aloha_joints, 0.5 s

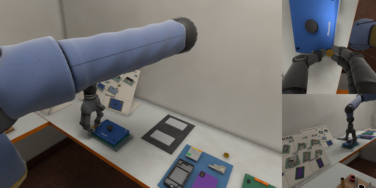R joints 97 28 -115 123 -69 -6 12, 581 -75 63, 0 0 -100, -99 16 0, 14, tips 0 -20 176, 15 16 178, -15 17 177. Torso joints 730. Base. Camera -61 -608 695, 82 34 -47, 40 -91 4
[1.695, 0.486, -2.005, 2.143, -1.198, -0.113, 0.205, 0.09, 0.000, -0.020, 0.176, 0.015, 0.016, 0.178, -0.015, 0.017, 0.177, 0.730, 0.000, 0.000, 0.000]

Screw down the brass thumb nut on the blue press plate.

[1.649, 0.499, -1.955, 2.142, -1.247, -0.132, 1.169, 0.00, 0.000, -0.007, 0.172, 0.015, 0.009, 0.175, -0.015, 0.011, 0.175, 0.733, 0.000, 0.000, 0.000]
